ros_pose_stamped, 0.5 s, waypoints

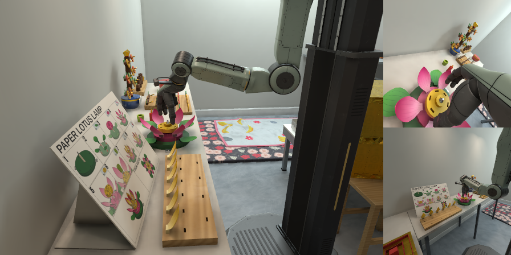R 456 -226 112, 1 -1 -100, 23 -97 1, 91, tips 19 0 149, 31 110 150, 8 110 150, -14 50 70. Base. Camera 572 877 517, -18 -91 -38, -98 20 0
pose: {position: {x: 0.4559, y: -0.2255, z: 0.1121}, orientation: {x: 0.993, y: 0.117, z: 0.005, w: 0.005}}
gripper: {position: 0.0906}
thumb: {thumb_x: 0.0187, thumb_y: 0.0000, thumb_z: 0.1486}
index: {index_x: 0.0311, index_y: 0.1098, index_z: 0.1500}
middle: {middle_x: 0.0082, middle_y: 0.1098, middle_z: 0.1495}
ring: {ring_x: -0.0139, ring_y: 0.0503, ring_z: 0.0701}
base: {forward: 0.0000, left: 0.0000, turn_left: 0.000}

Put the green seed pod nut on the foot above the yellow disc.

pose: {position: {x: 0.4564, y: -0.2259, z: 0.1224}, orientation: {x: 0.993, y: 0.117, z: 0.003, w: 0.004}}
gripper: {position: 0.0889}
thumb: {thumb_x: 0.0196, thumb_y: 0.0026, thumb_z: 0.1486}
index: {index_x: 0.0310, index_y: 0.1096, index_z: 0.1500}
middle: {middle_x: 0.0081, middle_y: 0.1097, middle_z: 0.1496}
ring: {ring_x: -0.0139, ring_y: 0.0490, ring_z: 0.0790}
base: {forward: -0.0001, left: 0.0000, turn_left: 0.000}
